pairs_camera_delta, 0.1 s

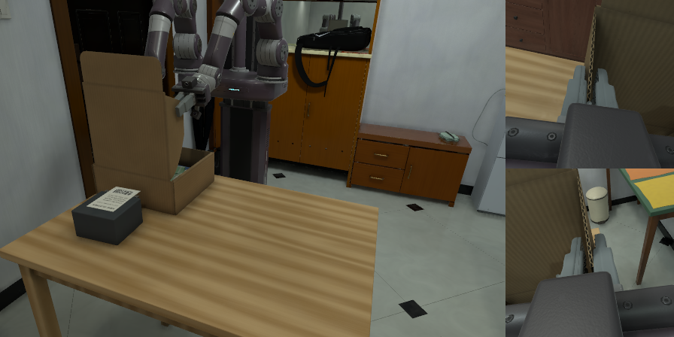R -421 -191 962, -41 59 -70, -91 -20 36, 13. L -201 -153 886, -29 59 -75, -95 -15 26, 12. Base. Camera 510, 4 -91 -41

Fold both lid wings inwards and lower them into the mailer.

R: position x=+7 y=+1 z=-3 rotation rx=+0.1 ry=+4.4 rz=+2.4 grip=-1 | L: position x=-7 y=-1 z=+2 rotation rx=+0.3 ry=-4.6 rz=-2.0 grip=-1 | base forward=+0 left=+0 turn_left=+0.0
